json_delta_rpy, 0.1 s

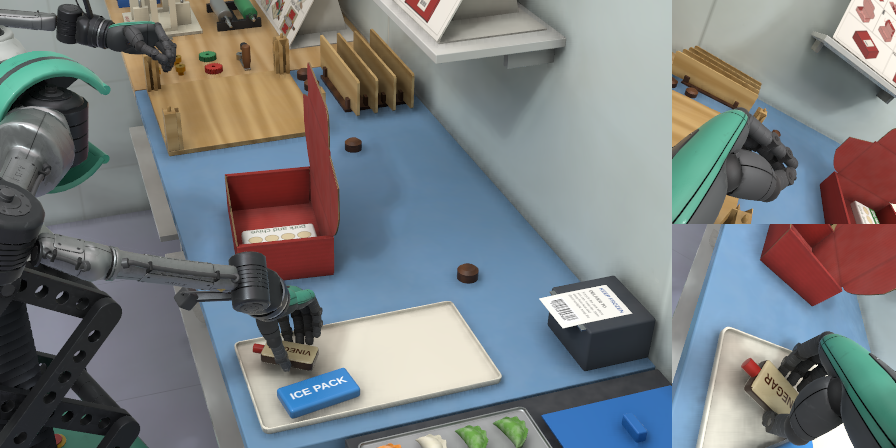R 246 -488 35, 14 -16 -98, 73 68 0, 37, tips 16 18 124, 21 71 125, 3 69 125, -13 68 122, -27 66 110. L 482 211 213, 1 -95 -31, -100 1 -7, 0, tips 15 -41 124, 21 -51 126, 4 -49 125, -13 -51 122, -28 -53 109. Base. Camera -424 -1422 975, 54 66 -53, 77 -64 -1

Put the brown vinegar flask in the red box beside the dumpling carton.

{"right": {"position": {"x": 4.0, "y": 8.1, "z": 19.5}, "rotation": {"roll": 0.0, "pitch": 0.0, "yaw": 0.9}, "grip": 0.24}}
